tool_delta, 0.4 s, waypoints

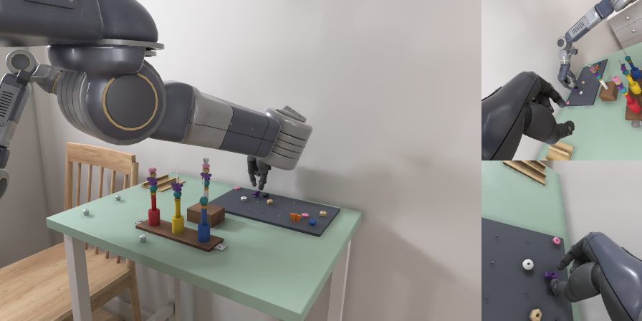R 59 339 1002, 1 100 5, -54 -3 84, 7, tips 15 31 125, 15 63 126, 7 43 74, -10 40 66, -21 39 60. L -341 149 901, 44 90 4, -90 44 -8, 14, tips 15 -27 125, 15 -68 126, 6 -44 74, -10 -40 66, -22 -39 60. Base. Camera 391, 1 26 97, 100 -2 0

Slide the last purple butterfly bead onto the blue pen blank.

R501503525500500494499t500500500i500499500m500500500r500500500l500500500 L500500500500500500501t500500500i500500500m500501500r500500500l500500500 B500500500
